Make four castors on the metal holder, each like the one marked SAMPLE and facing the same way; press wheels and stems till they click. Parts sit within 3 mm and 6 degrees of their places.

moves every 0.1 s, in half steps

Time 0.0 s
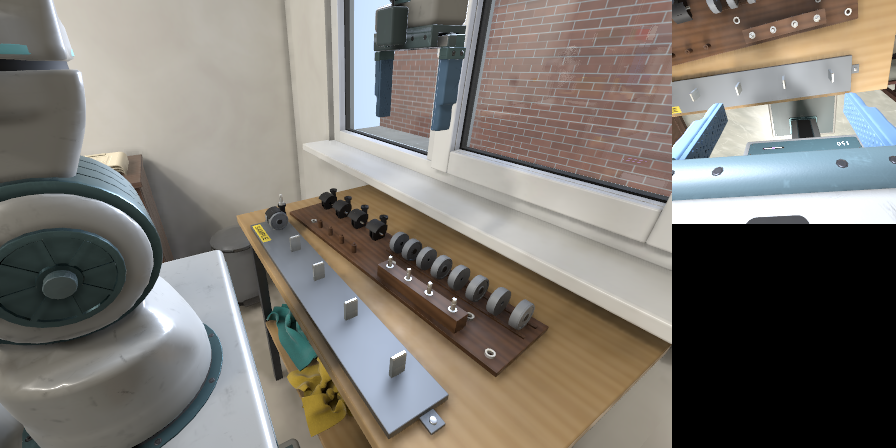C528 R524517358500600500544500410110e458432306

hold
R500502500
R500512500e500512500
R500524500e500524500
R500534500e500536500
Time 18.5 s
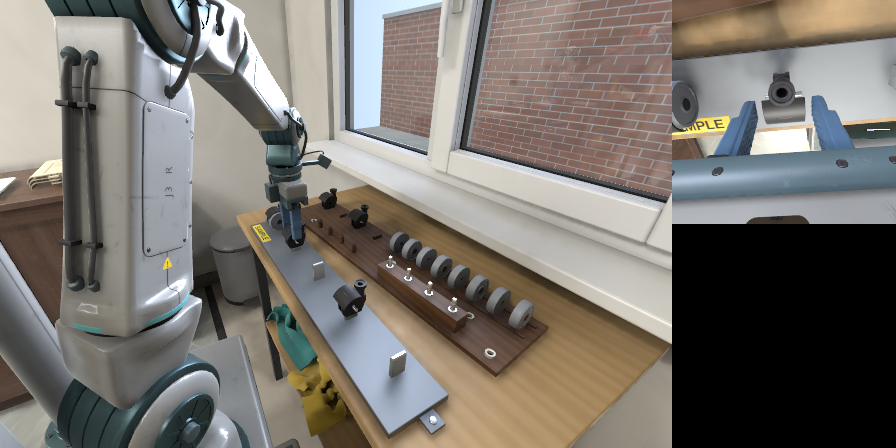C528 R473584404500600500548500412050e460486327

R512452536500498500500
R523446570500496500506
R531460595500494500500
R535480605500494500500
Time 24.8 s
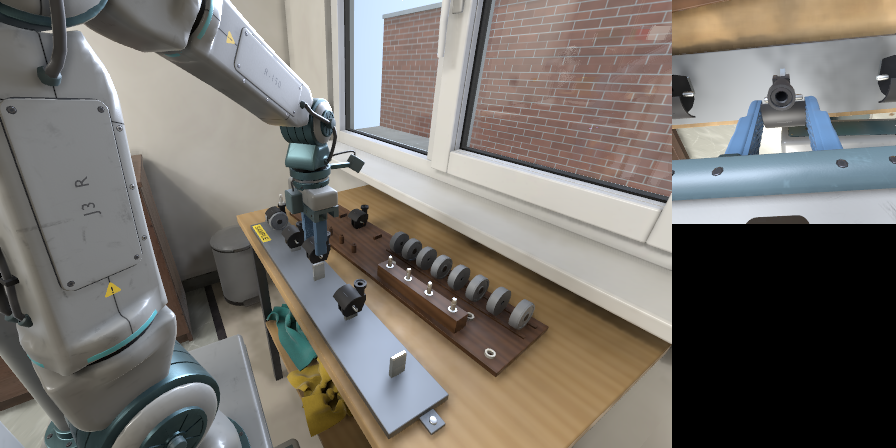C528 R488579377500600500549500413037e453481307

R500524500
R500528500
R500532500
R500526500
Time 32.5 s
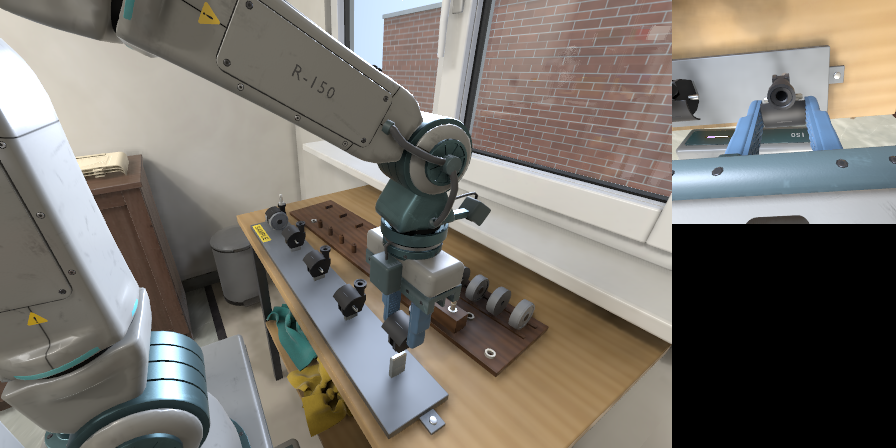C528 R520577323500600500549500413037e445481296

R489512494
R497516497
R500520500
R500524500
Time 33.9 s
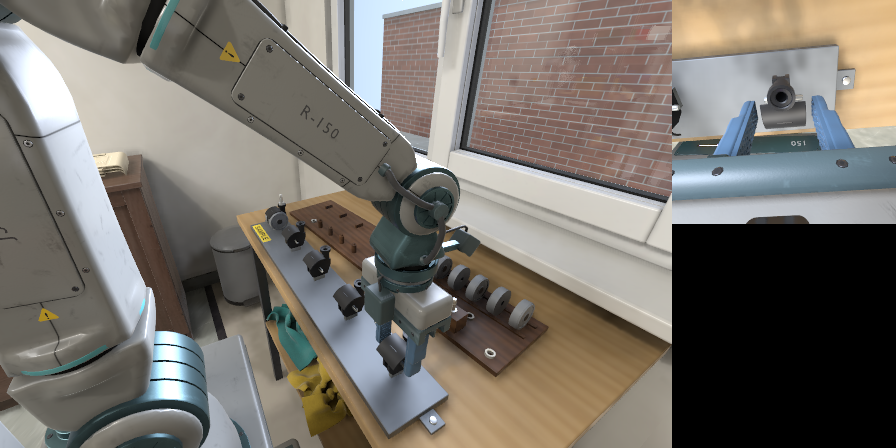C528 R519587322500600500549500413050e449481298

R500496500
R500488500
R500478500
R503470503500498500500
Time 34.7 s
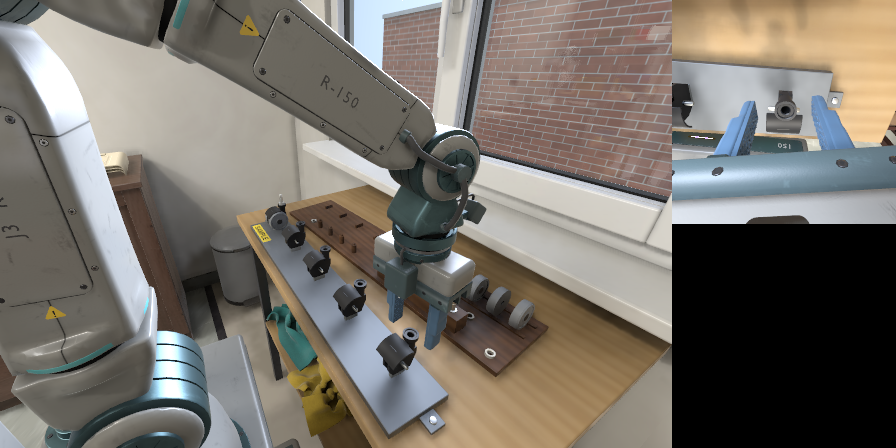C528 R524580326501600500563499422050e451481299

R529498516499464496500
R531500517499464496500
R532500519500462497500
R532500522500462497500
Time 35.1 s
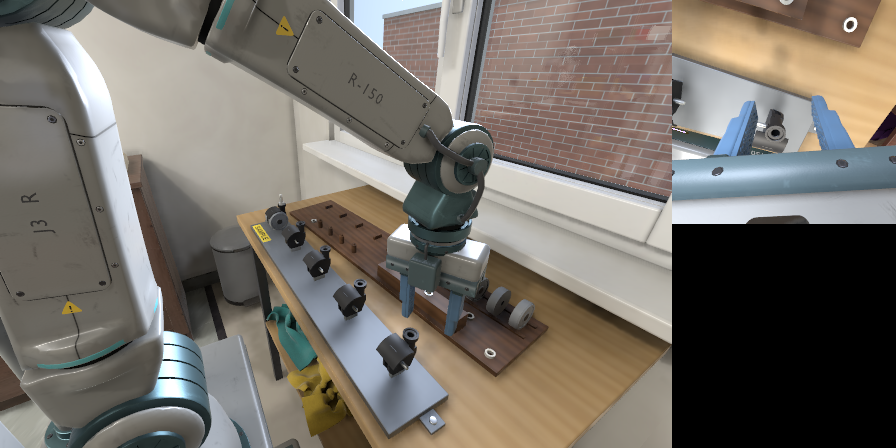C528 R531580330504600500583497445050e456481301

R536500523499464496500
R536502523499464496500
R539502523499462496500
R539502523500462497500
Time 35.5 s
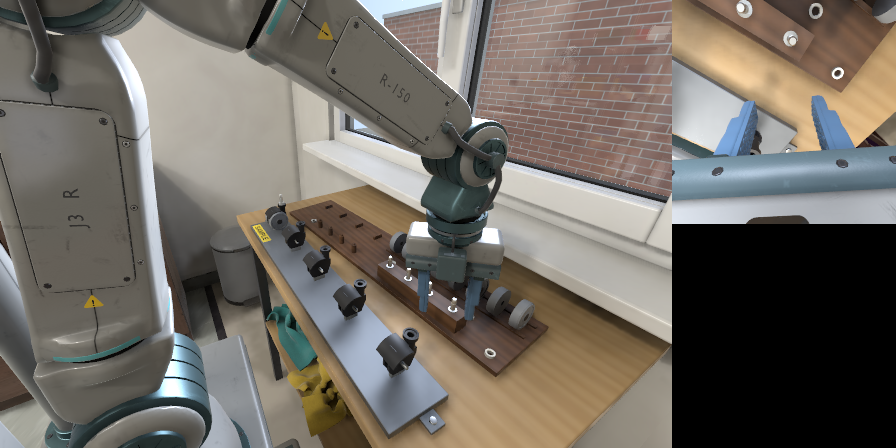C528 R539580336506600500595494469050e462482305

R536502523500464497500
R538502522501464496500
R538502525500464494500
R538502525499464496514
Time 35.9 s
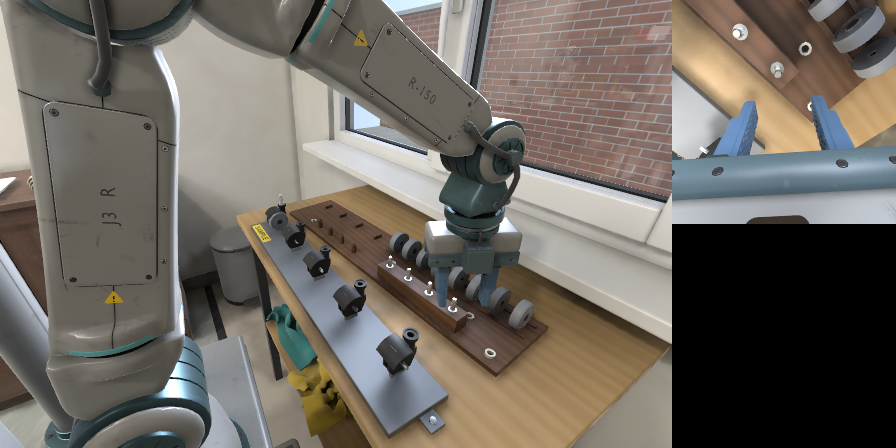C528 R547581341509600502600492495051e468483308

R538502525499462496500
R538500522500462497500
R538500522500464497500
R538502525499464496500
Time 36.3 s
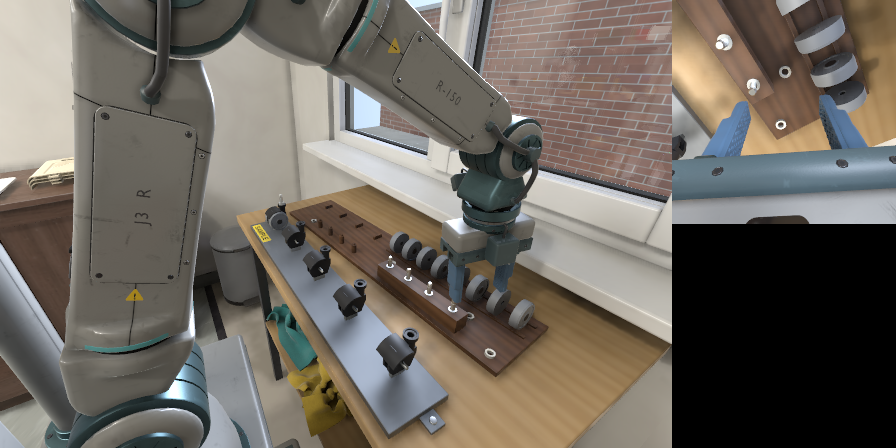C528 R554581345509599504598490519064e475485311

R538502525499464496500
R536502523501464496500
R536502523501464496500
R535502522499466496500
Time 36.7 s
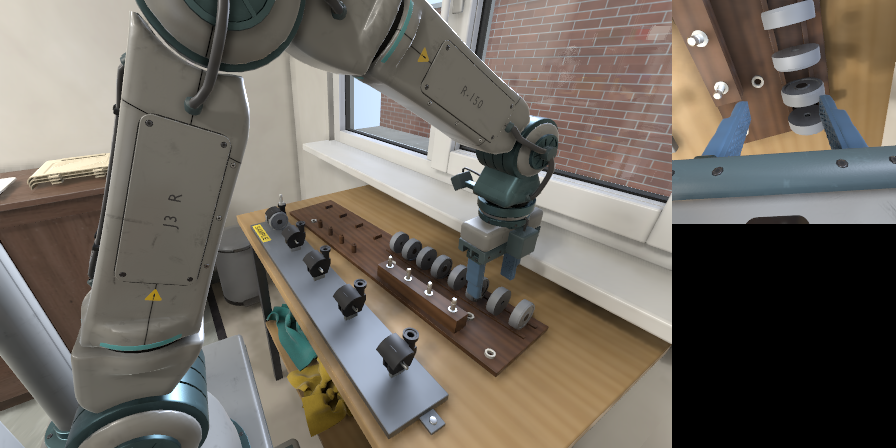C528 R562581351511599507588487546064e481488313

R525502517499474499500
R515500510500482497500
R507498504
hold
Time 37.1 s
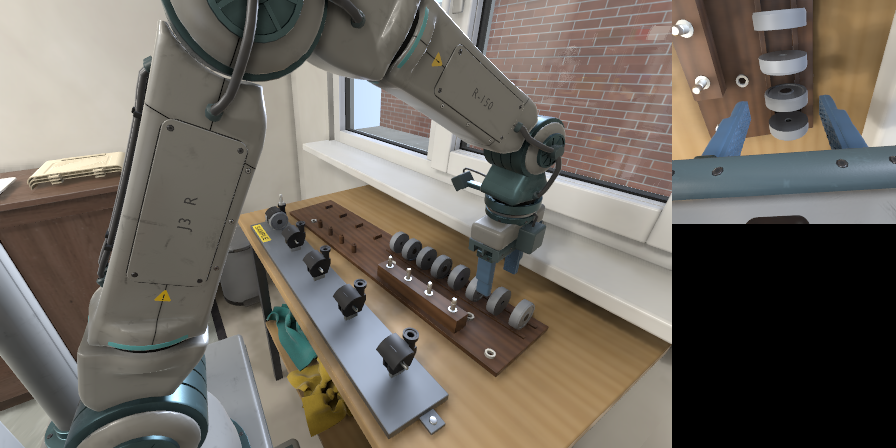C528 R565581353512599508582486556064e485489314

hold
hold
R506528500
R511552503
R510558504
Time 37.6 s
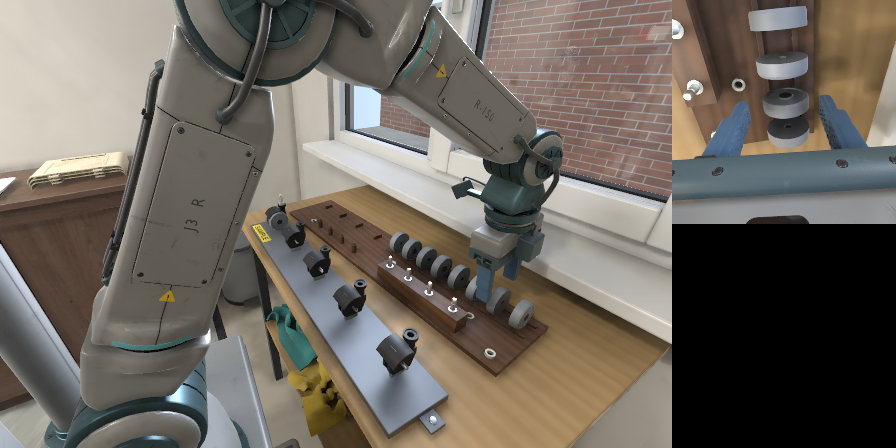C528 R566585353512599508582486556064e488490315

R507544504
R503528503500500500500
R501518501
hold
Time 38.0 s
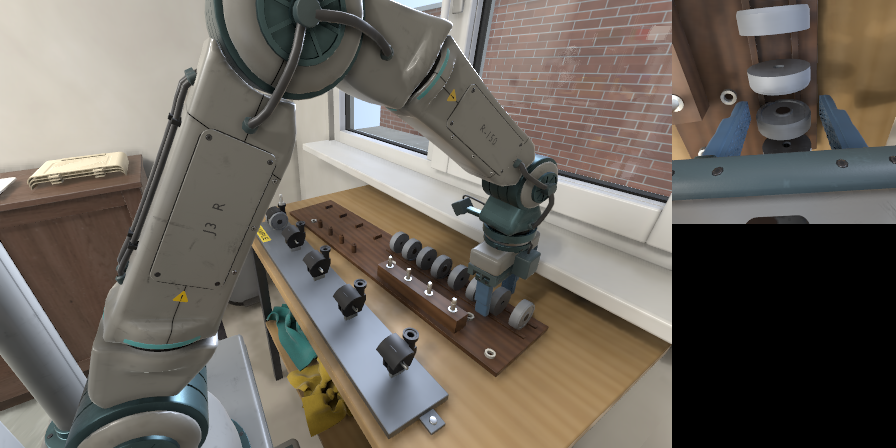C528 R567593354512599508582486556064e491492317

hold
hold
R500500500500500500472
hold
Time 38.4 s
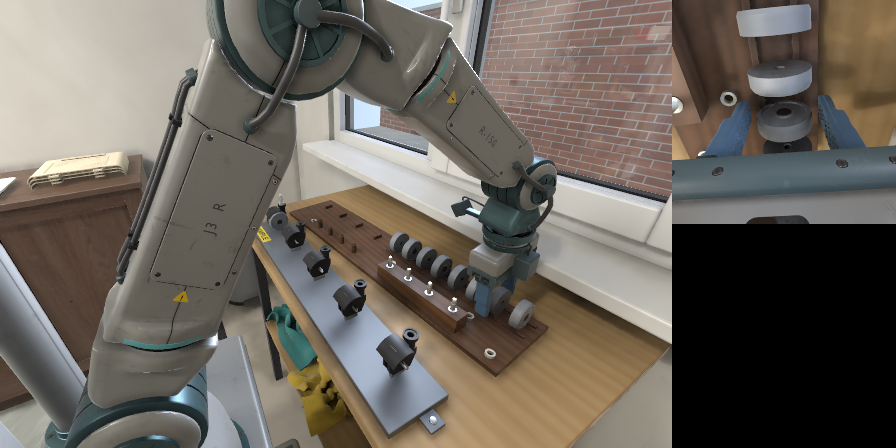C528 R567594354512599508582486556049e491492317

hold
hold
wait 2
R500482500
R496462499
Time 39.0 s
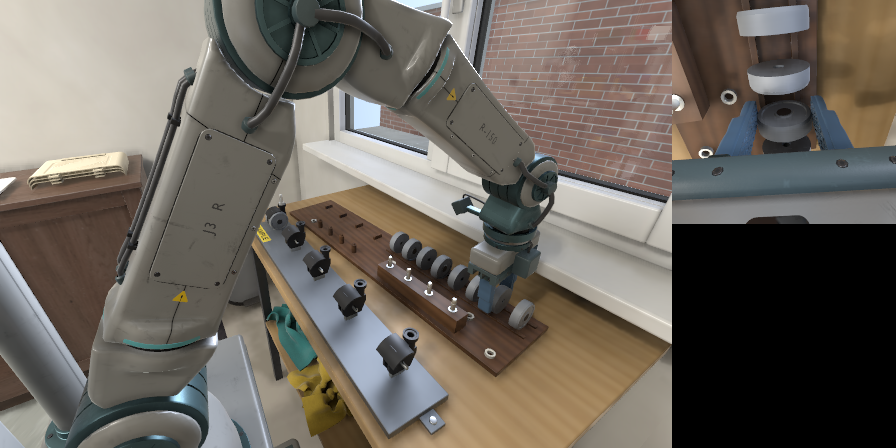C528 R567592354512599508582486556049e491492317

R472442488
R444434476500502500500
R418440468500504500500
R403456463
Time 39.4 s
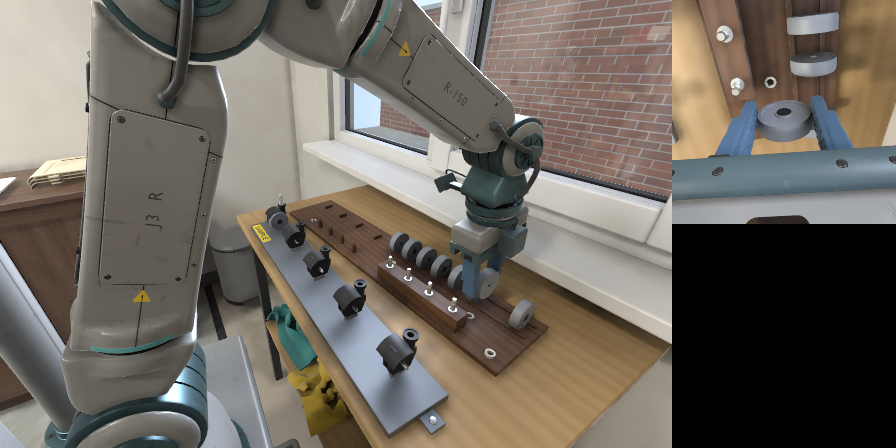C528 R555580349512599508583485554049e477486311

R396466462499504501500
R393468459499504501500
R396468459500504503500
R396472459500504503500
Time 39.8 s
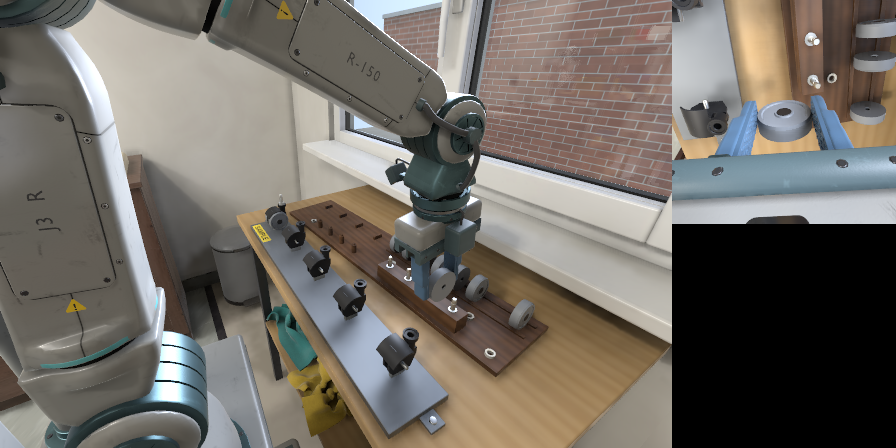C528 R536574341512599507584486552049e455481302

R396488459
R400512463500504500500
R430552473500504500500
R461582485499504501500
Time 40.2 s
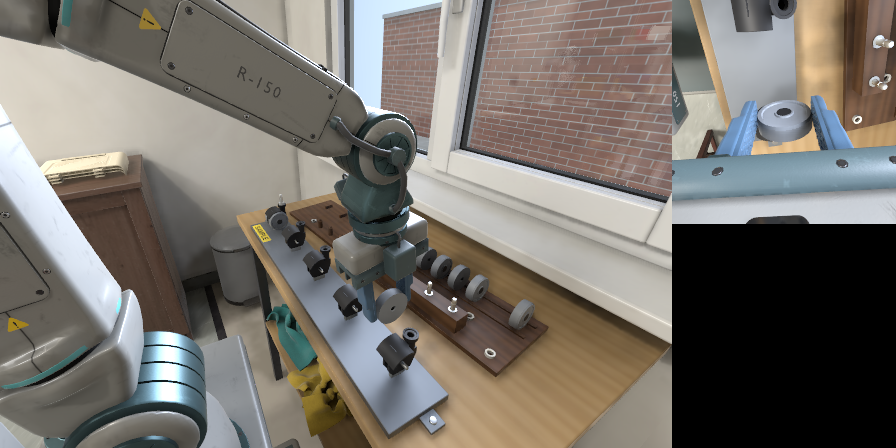C528 R516579333513599507586485549049e437482294

R486580494
R494554497500502500500
R499526499
hold
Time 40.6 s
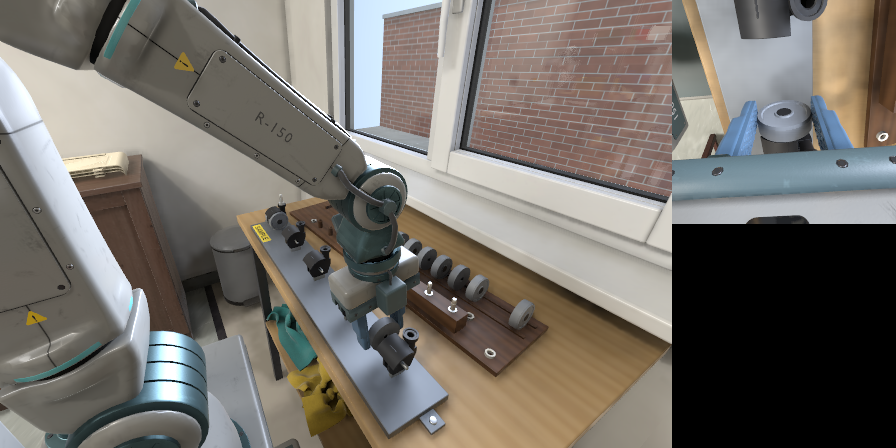C528 R515589332512599507586486548049e442481296

R500500500
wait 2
R501506499
R501514499
R501518496
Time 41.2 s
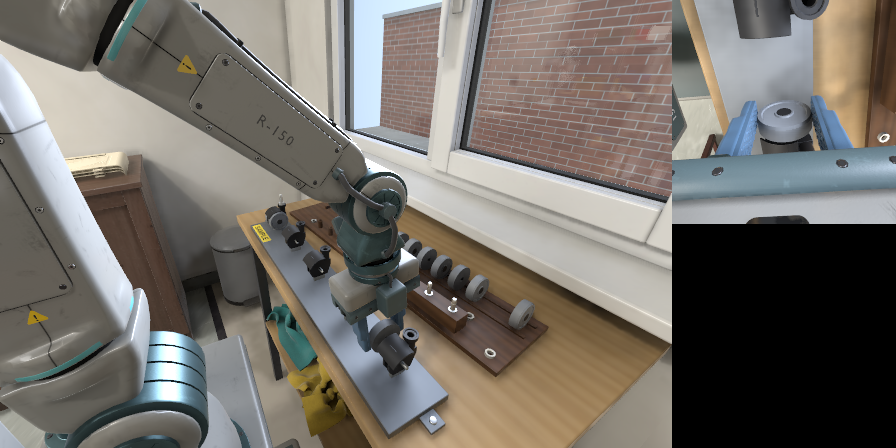C528 R515590332512599507586486548049e443481297

R501516496
R503510494
R506504492
R507500487
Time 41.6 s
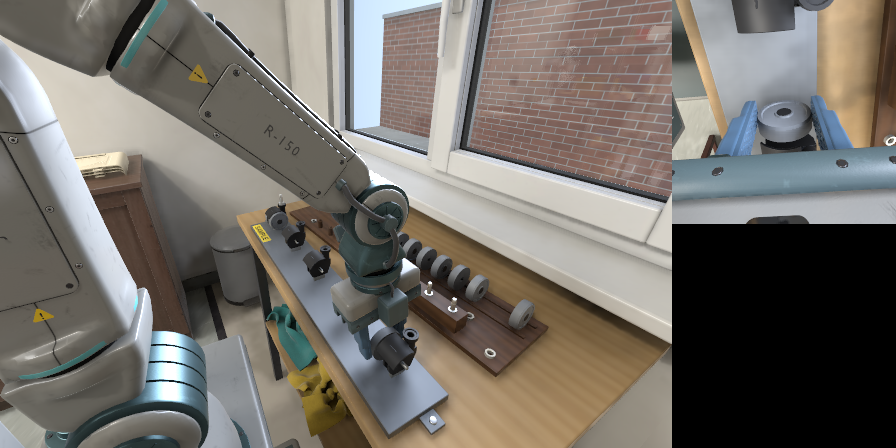C528 R516592331512599507586486548049e445481298

R509498483
R509500480
R510500482
R507500487
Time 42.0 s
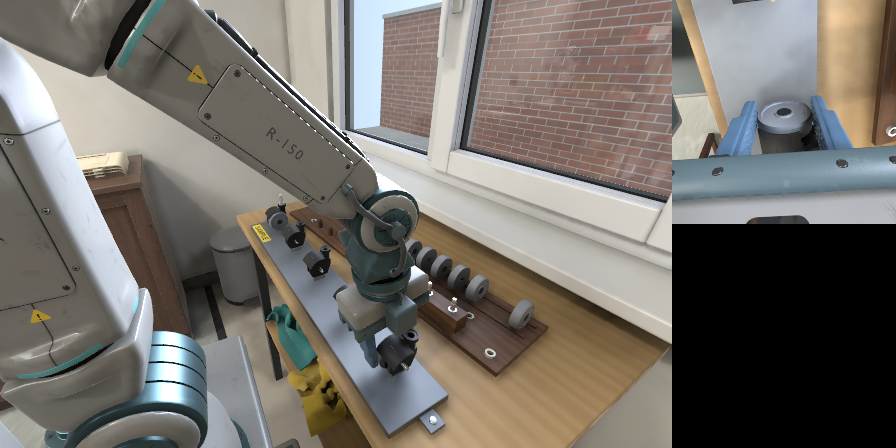C528 R517592328512599507586486549049e445481297

R504500493
R501500499
R499500504497502500510
R497500506499502499509
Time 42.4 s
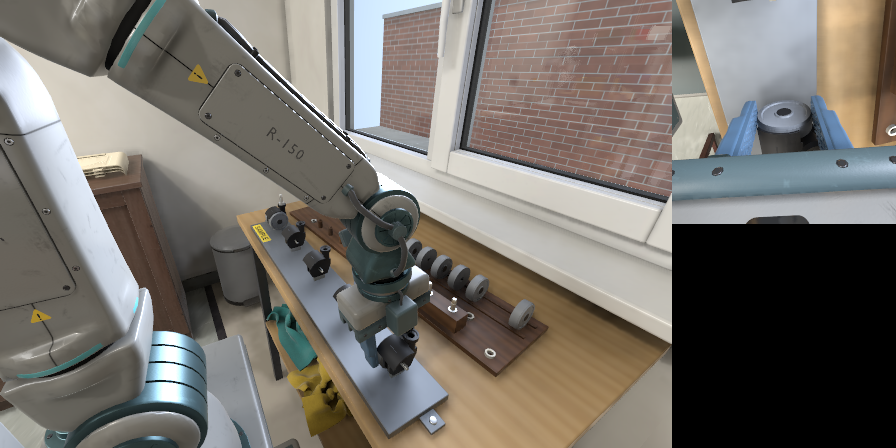C528 R517592328512599507587486548059e445481297

hold
R499500501500498500500
hold
hold
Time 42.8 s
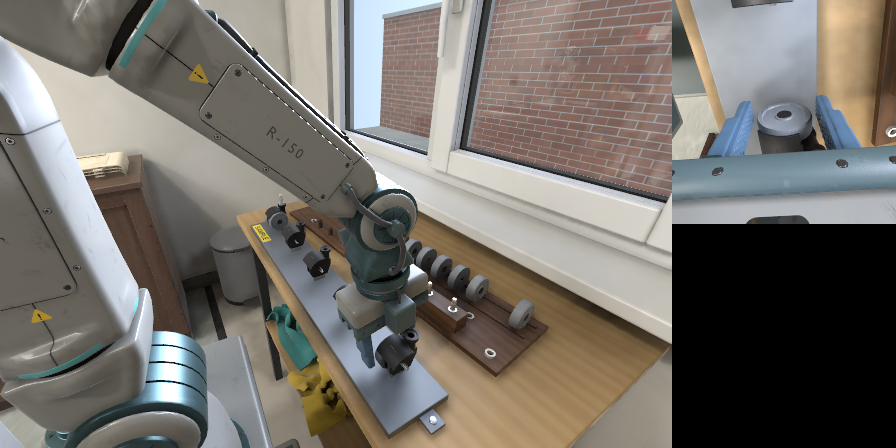C528 R517592328512599506586486548058e445481297

hold
R497488503
R497474503
R507450504
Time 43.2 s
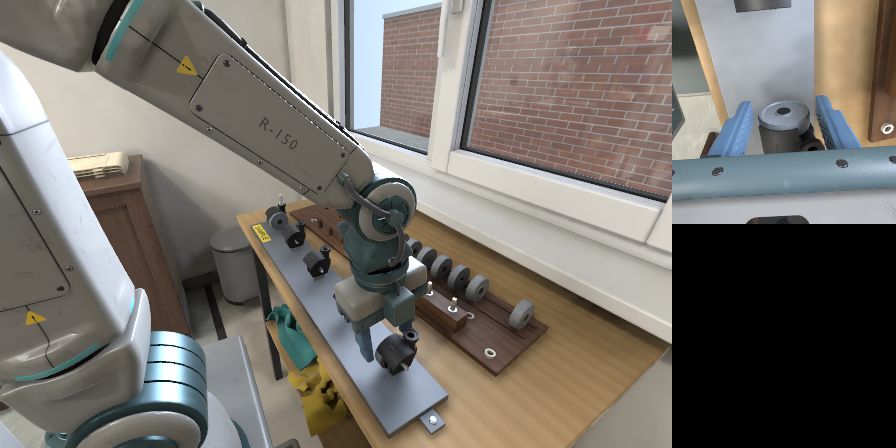C528 R517590329513599506586486548058e443481297

R525434506500498500500
R556442512500496500500
R582462518500494500506
R597488520
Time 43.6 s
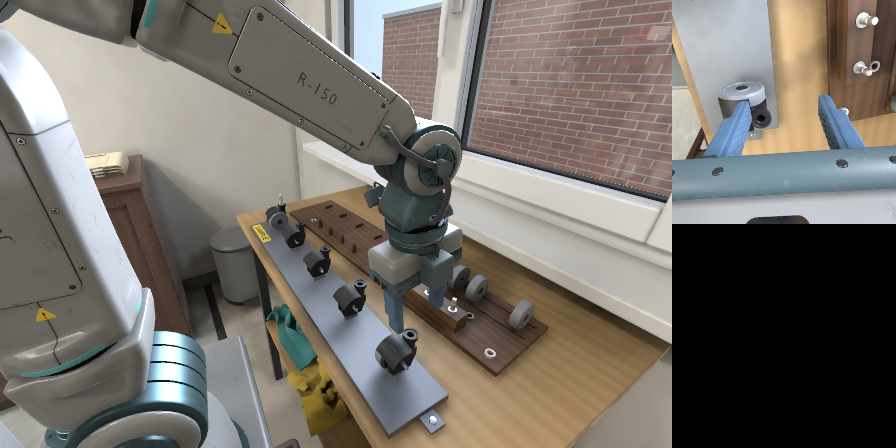C528 R527578331512599507585486551062e447481298

R600502520500496500500
R601508521500496500500
R600508523500496500500
R600508523501496499500
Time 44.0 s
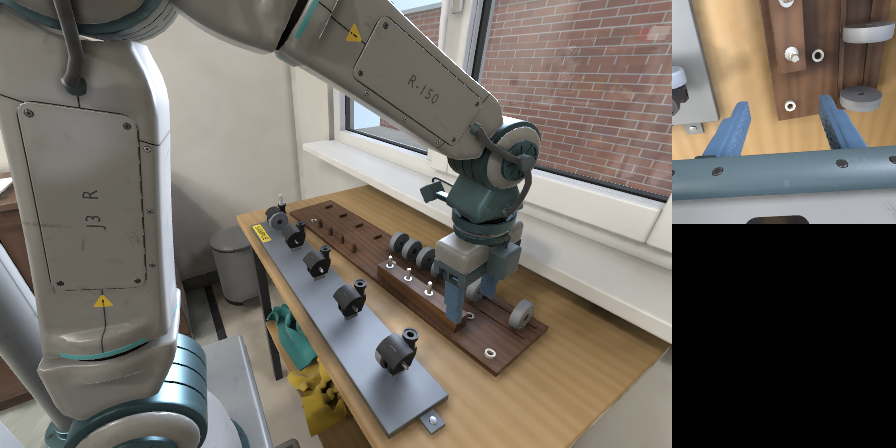C528 R548579336511599507584487553064e466483306

R600510520501496499500
R596508519
R587508518500498500500
R568506515501498499500
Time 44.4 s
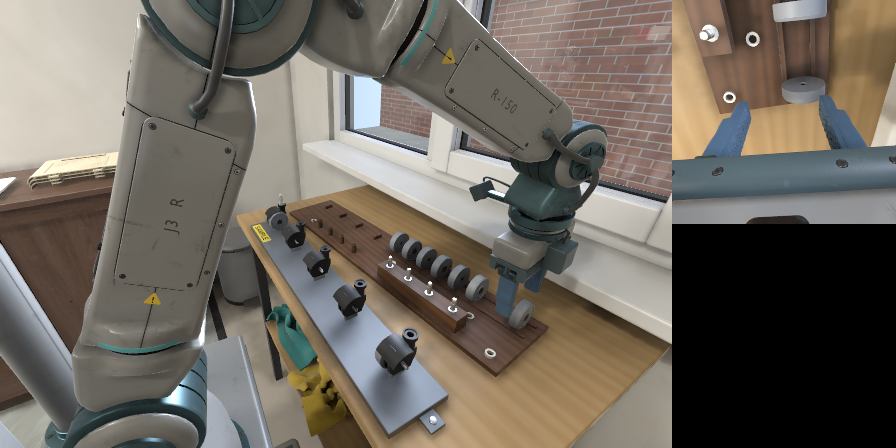C528 R569581341511599507582487555064e484488311

R544504511
R520500503500498497500
hold
R500500500
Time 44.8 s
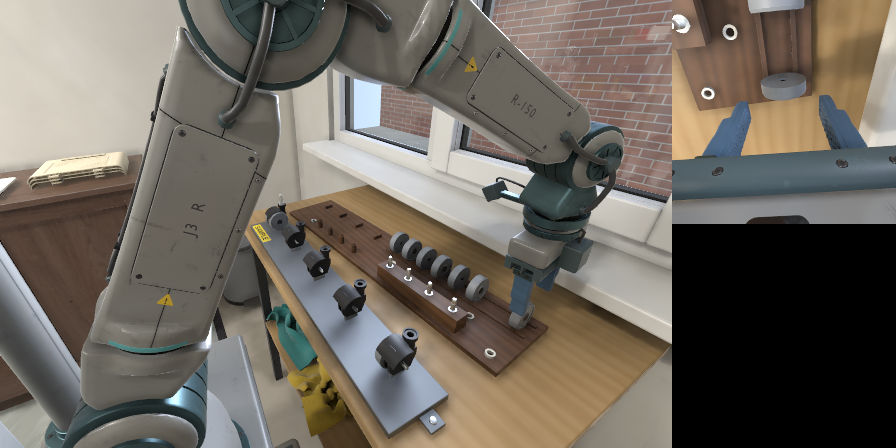C528 R573581342512599508582486556064e489491313

hold
R500504500
R504526501
R506548503
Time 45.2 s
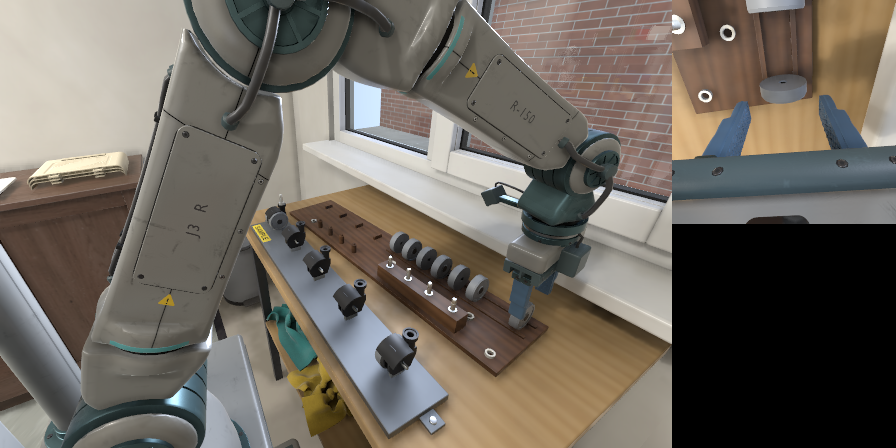C528 R574585342512599508582486556064e490491313

R507554504
R506544503
R503530503
R501516501
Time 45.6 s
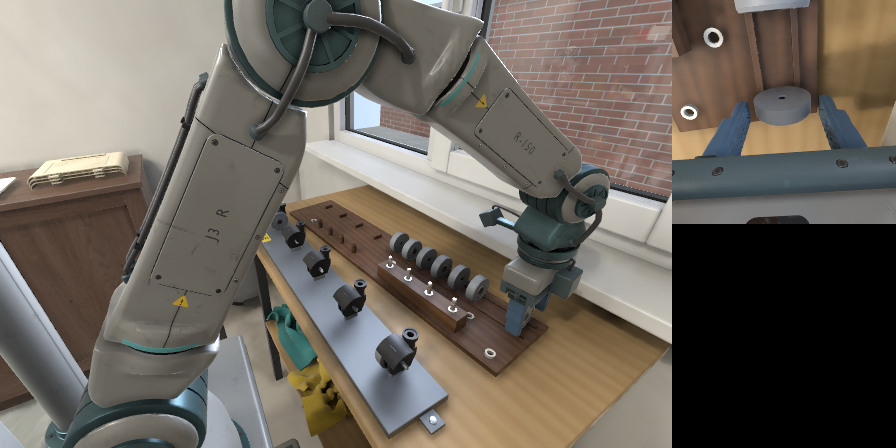C528 R575593343512599508582486556064e494493315

R500506500
hold
hold
R500498500500500500472
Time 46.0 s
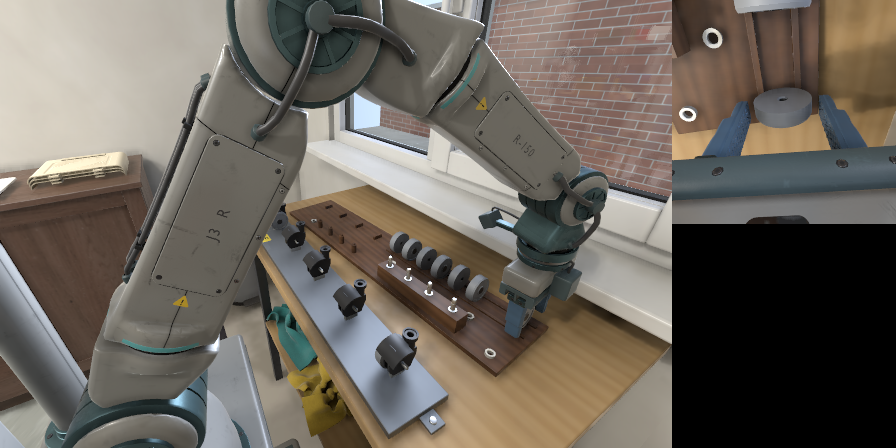C528 R575594343512599508582486556064e494494315

hold
R500500500
hold
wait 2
R500482500
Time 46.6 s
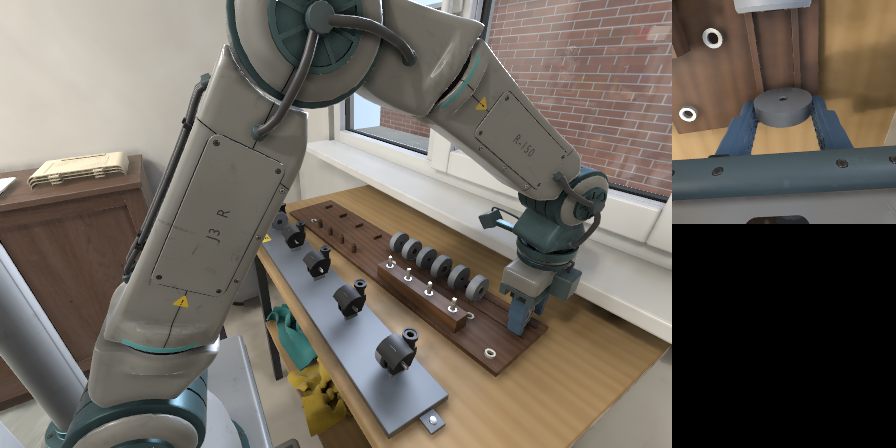C528 R575594343512599508582486556049e494494315

R494464497
R468452481500502500500
R437454464500504500500
R414464452500504500500
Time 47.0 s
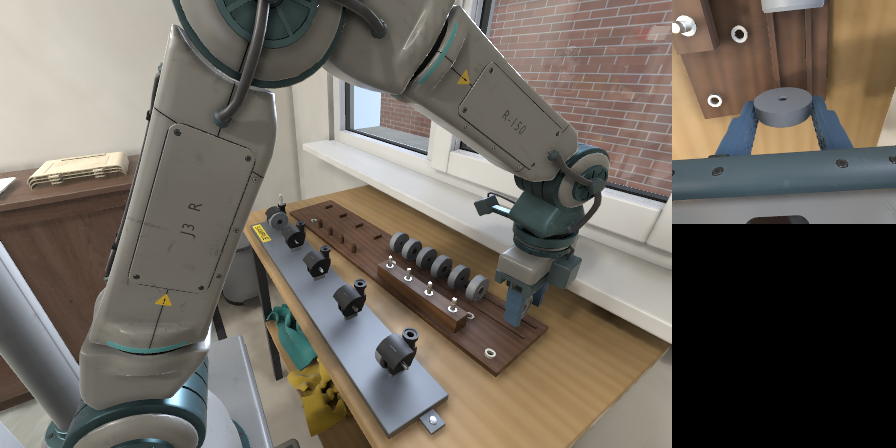C528 R571587341512599508582486555049e486489311

R407480448500504503500
R405494445500506503500
R403498443
R402498445500504500500
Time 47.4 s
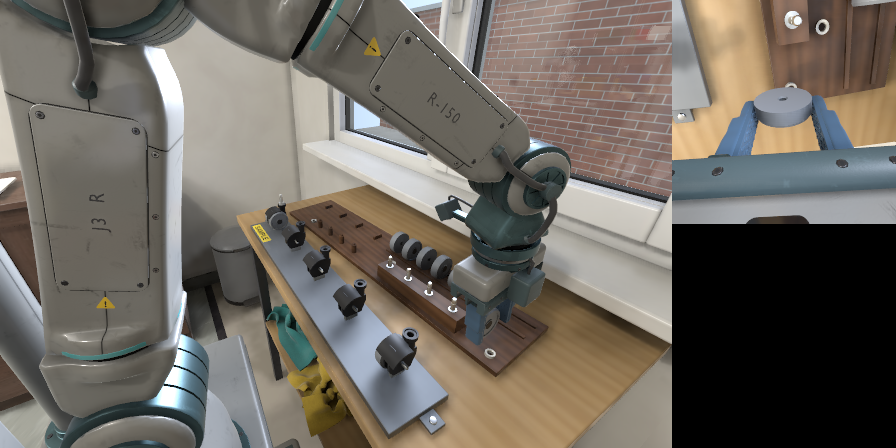C528 R549583328512599508584486552049e467483304

R403502446499504501500
R407512448499504501500
R414522452499504501500
R438526465500504500500
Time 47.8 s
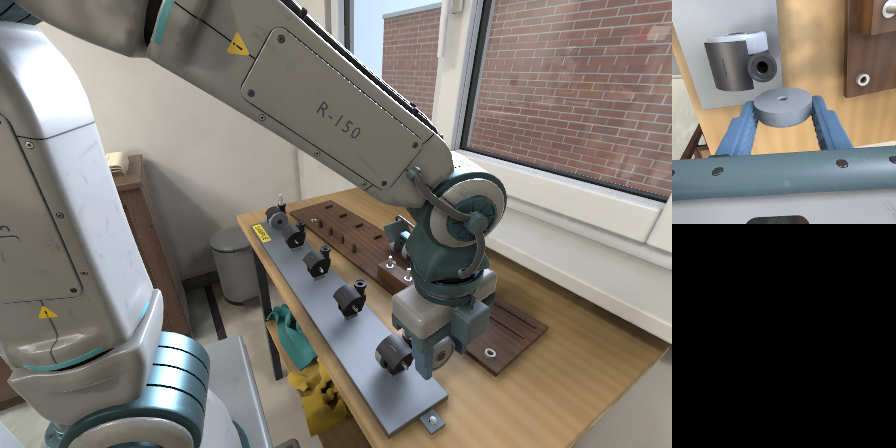C528 R532584318512599507586486550049e449481298

R464524480
R485516490
hold
hold
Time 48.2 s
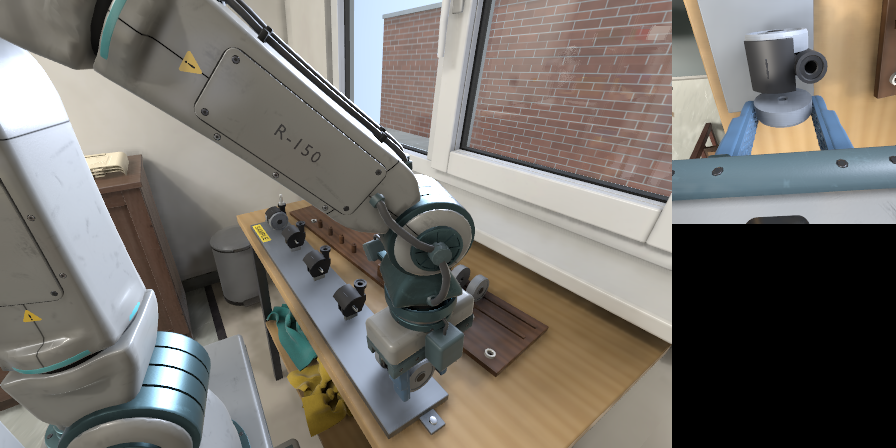C528 R525588313512599507586486549049e446481297

hold
hold
R500506503
R500512503
R500516506
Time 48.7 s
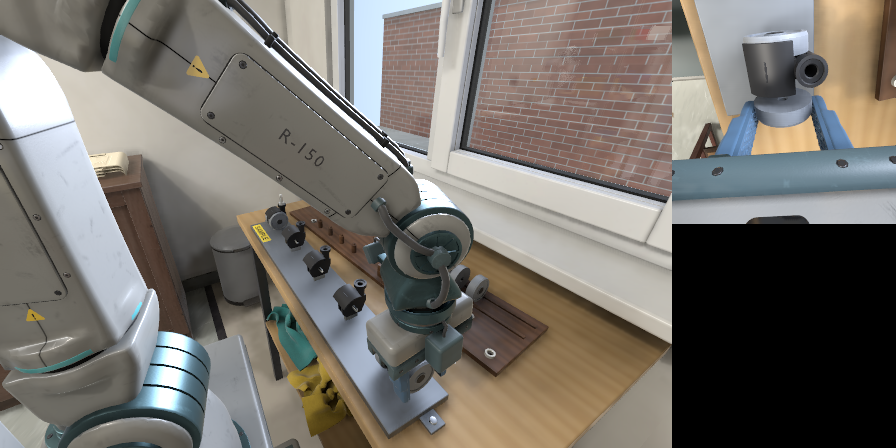C528 R525590314512599507586486549049e447481298

R499516504
R496510507
R496504510
R494500514
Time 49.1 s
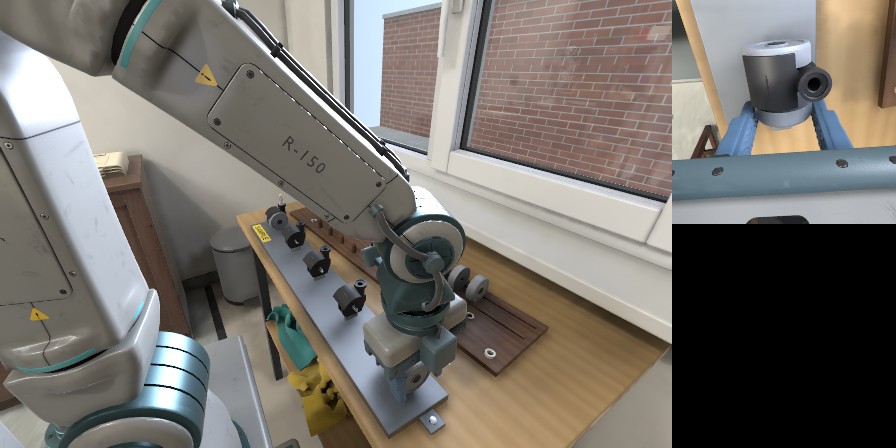C528 R524592315513599507586486548049e448481298

R491500517
R490500518
R490500521
hold
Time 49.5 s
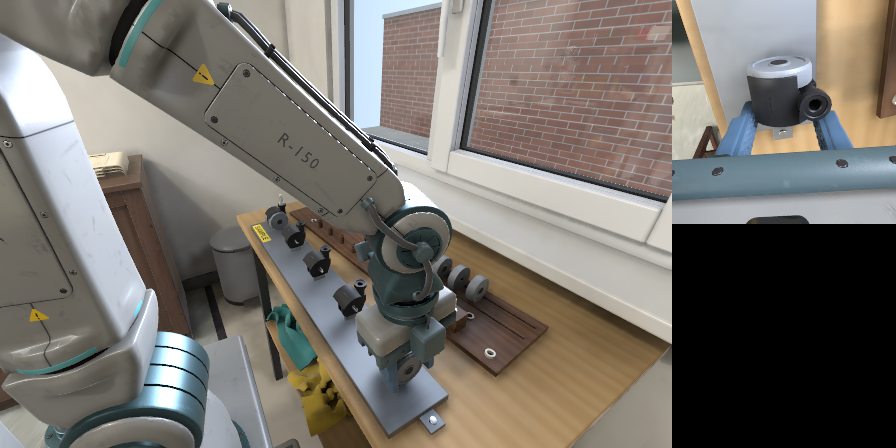C528 R523592318513599506586486549049e447481298

R497500508501500501500
R501500501
R503500497501500501510
R504500496503500500509
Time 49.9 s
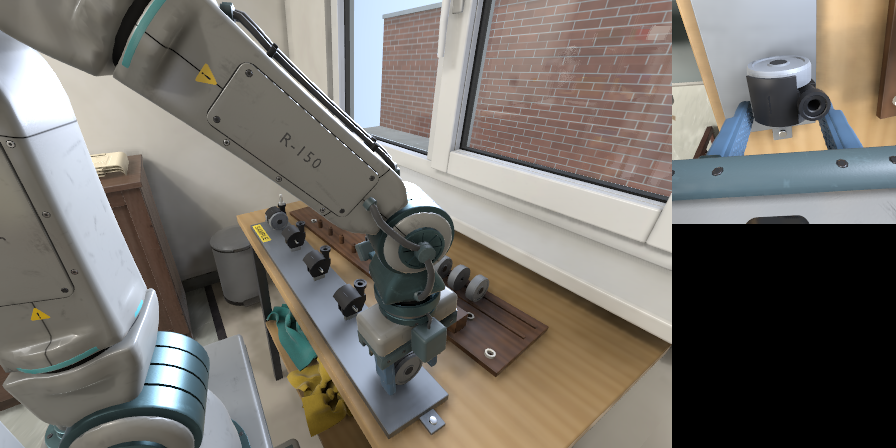C528 R523592318512599506586486549059e447481298

hold
R500500497
hold
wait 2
R500488497
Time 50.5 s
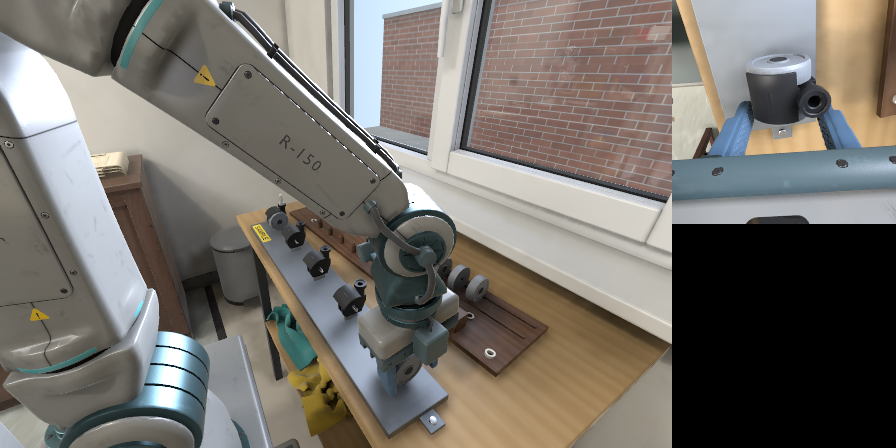C528 R523592318512599507586486549058e447481298

R501472496
R506442500
R511424514499498501500
R528428543499496499500
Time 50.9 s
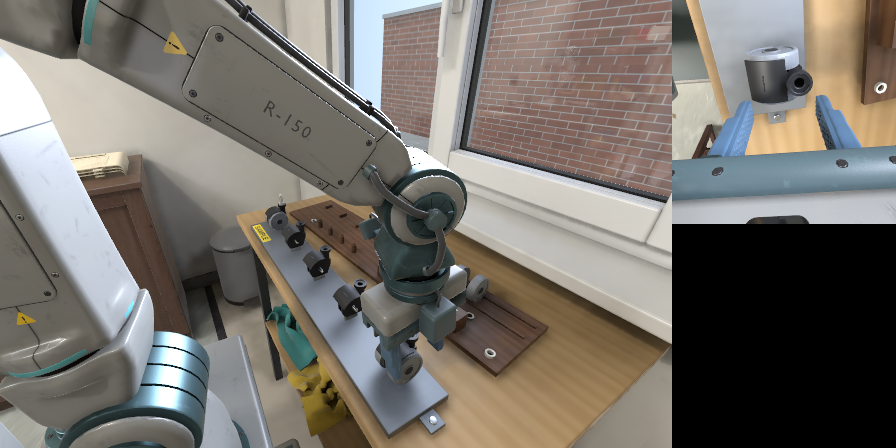C528 R524581319512599507586486549058e442481296

R544450569500494500506
R555480586
R558504591500496500500
R558516594500496500500
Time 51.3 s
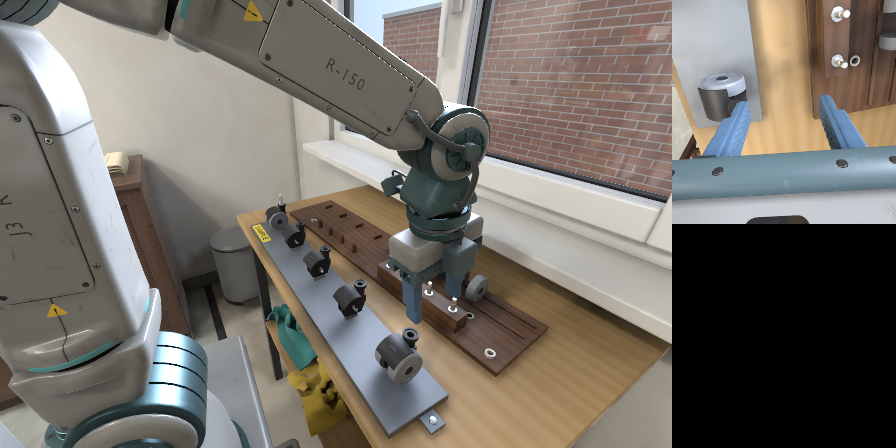C528 R533575332512599507585486551064e453481301

R558516594500496500500
R559516593
R558516591501496499500
R557516590501496499500
